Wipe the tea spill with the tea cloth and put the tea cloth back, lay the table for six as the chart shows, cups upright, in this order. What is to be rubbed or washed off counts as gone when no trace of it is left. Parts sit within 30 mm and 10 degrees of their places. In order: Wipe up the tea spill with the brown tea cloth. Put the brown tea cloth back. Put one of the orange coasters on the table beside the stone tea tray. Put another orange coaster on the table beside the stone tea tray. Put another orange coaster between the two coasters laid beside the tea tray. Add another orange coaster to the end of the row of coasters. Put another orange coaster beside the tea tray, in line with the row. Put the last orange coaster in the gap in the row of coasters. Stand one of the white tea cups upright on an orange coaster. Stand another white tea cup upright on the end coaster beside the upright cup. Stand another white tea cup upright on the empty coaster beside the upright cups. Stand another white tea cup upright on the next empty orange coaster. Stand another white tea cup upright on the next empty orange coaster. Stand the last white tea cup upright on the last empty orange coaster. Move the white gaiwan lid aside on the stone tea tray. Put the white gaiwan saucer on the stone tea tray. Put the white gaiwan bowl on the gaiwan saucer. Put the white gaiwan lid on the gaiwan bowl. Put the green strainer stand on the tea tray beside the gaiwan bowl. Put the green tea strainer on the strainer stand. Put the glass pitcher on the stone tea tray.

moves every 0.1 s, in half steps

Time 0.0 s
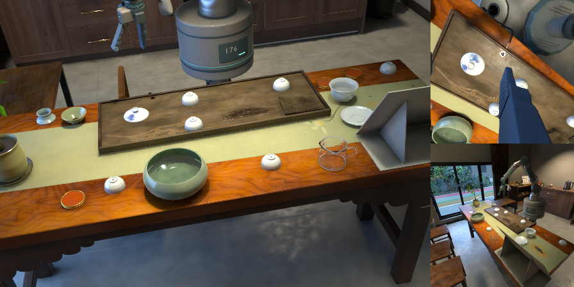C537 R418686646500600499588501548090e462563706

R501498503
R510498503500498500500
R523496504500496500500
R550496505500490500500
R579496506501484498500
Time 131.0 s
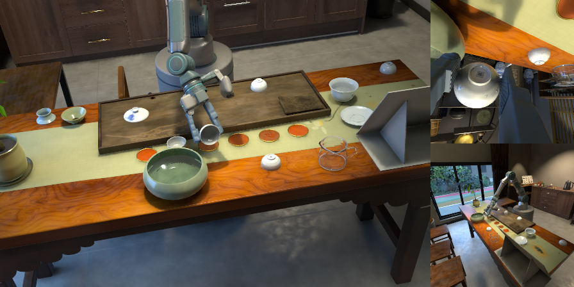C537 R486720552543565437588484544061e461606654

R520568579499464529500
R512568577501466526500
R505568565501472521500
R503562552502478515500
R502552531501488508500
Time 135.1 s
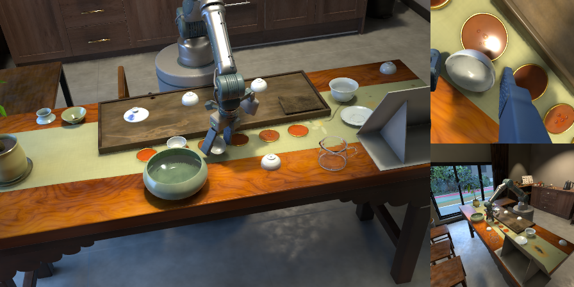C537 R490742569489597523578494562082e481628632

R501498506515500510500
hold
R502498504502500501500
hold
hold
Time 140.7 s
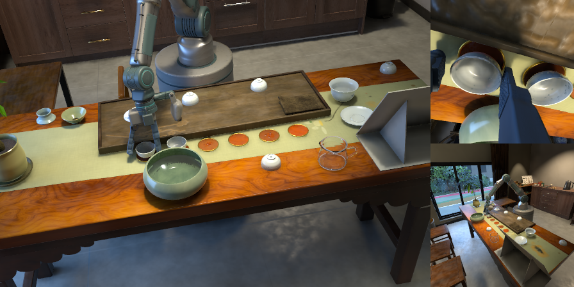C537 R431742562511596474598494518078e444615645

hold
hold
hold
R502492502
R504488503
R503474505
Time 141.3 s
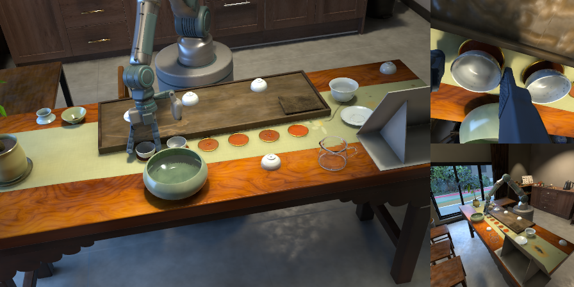C537 R431740562511596474598494518078e445614646

R503460507
R502444512502498500500
R506438523506496503503
R515446543515494507503
R527458566526490513503
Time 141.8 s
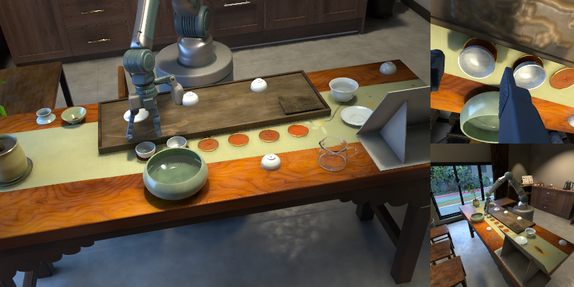C537 R433728569509598481598495520081e448608653

R538476587539484520500
R545486604546480522500
R550492613551478525500
R551490619555478526500
R550490617554478526500
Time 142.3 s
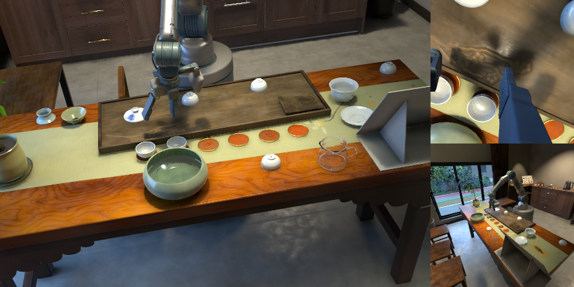C537 R445725595489597520593503536081e458605656

R549490614554480526500
R549488613552480526500
R551488612553480524500
R550486613553480524500
R550486610553480524500
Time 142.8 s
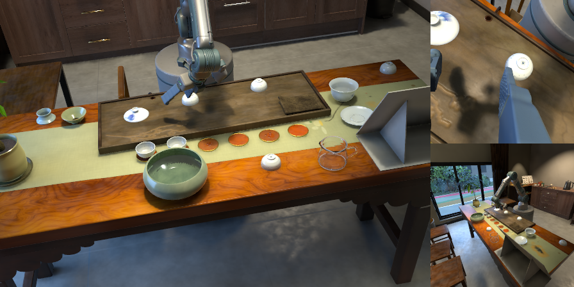C537 R457722622463576554584503554081e470607654

R548486604550480525500
R544488595545482522500
R532490572536488516500
R520492549524494509500
R509496523513498503500
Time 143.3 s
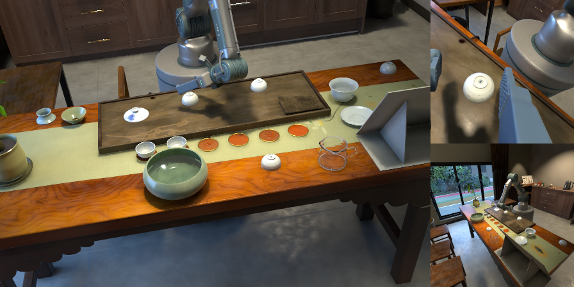C537 R465720639447552567577497563081e483611650

hold
hold
R500498503
hold
R499506504
R496518507
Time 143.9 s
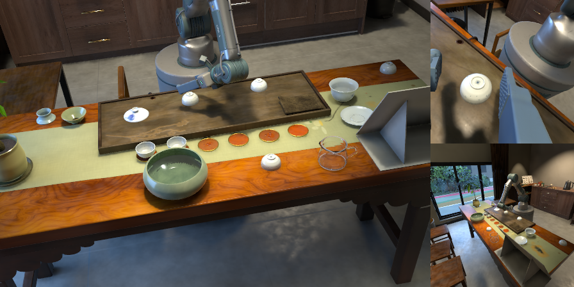C537 R465721640447550568577496563081e483612649

R492536514
R486552520
R485556519
R487546510
R493530504
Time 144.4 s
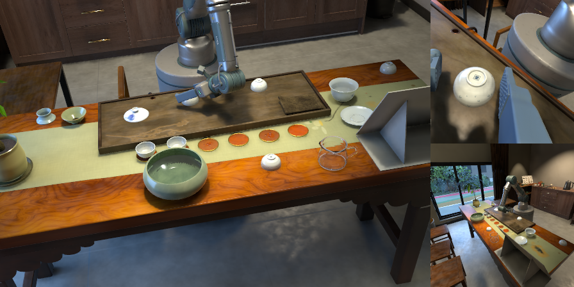C537 R462732643447550569578496563081e484618642

R496516502
R499506501
hold
hold
R499498501500500500470
hold
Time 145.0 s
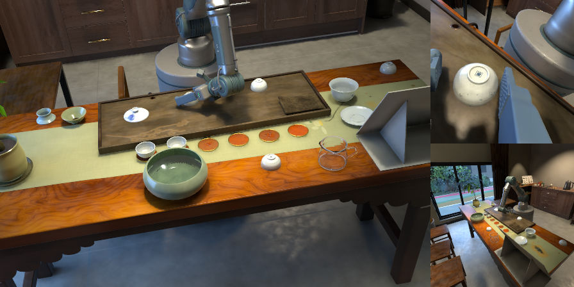C537 R462735643447550568577496563081e484619641

hold
R501498501
hold
hold
R500496503
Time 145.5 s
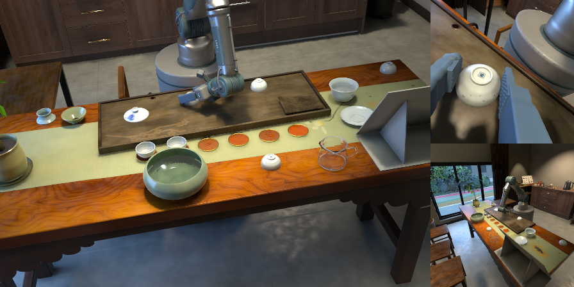C537 R462735643447550568577496563059e484619641

R500490503
R500480503
R500466503
R500464503
R500468500
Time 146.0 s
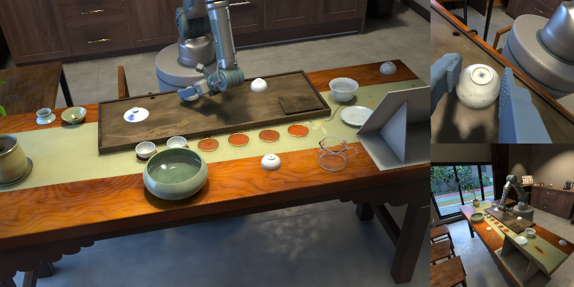C537 R462729643447550568577496563059e483616644

R500480500
hold
hold
hold
hold
R503488500499500499500
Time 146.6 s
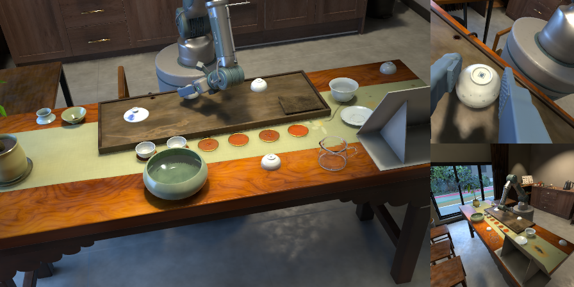C537 R462727643447550568577496563059e483615646

R510478498496498496500
R529470487491496489500
R552472475487492479500
R579482461480490466500
R598494452476488457500
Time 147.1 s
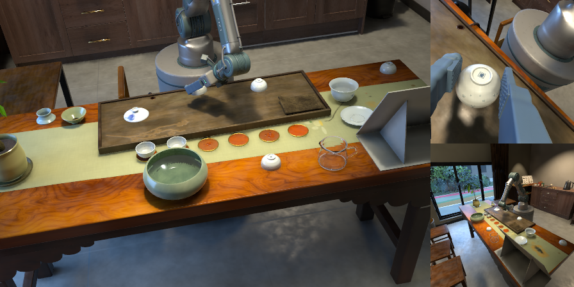C537 R471722638451563561573491568059e484608654

R606502449473486452500
R608506446470486452500
R609506446469486451500
R612504444471486450500
R615502443469486448500
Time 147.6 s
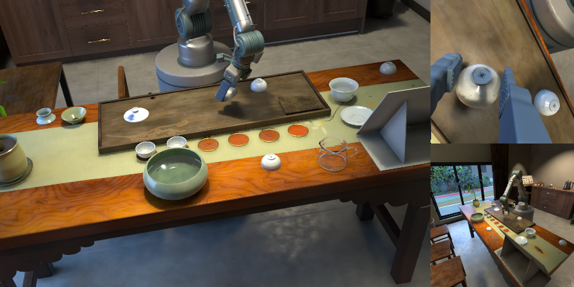C537 R499723624476590537558482580059e485603664

R617502442469486448500
R616500441471486448500
R614500442470486448500
R615500443470486448500
R613498445469486448500
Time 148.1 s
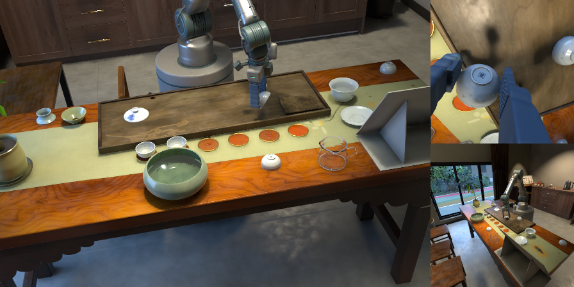C537 R528724609514598513538483591059e486601667

R610498446470486450500
R604496448473486453500
R598496454475488456500
R591496457476488459500
R580500462478490463500
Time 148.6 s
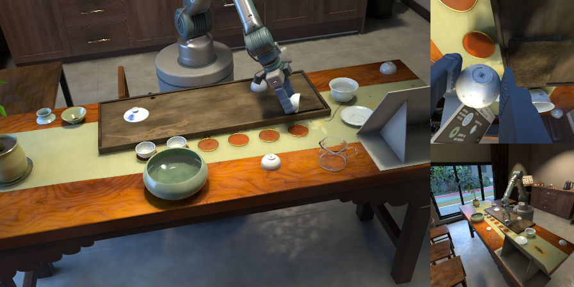C537 R554723597549587496522493597059e489604663

R569506465481492466500
R553526471486494473500
R537550480488496480500
R518570489
R506576497497500494500
